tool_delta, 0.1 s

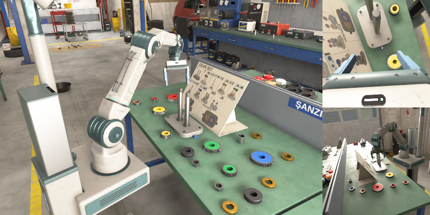R 79 444 1249, 6 94 -34, -98 0 -18, 110. Base. Camera 644, -1 43 90, 100 2 0

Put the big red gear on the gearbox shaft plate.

R460498508507506483500
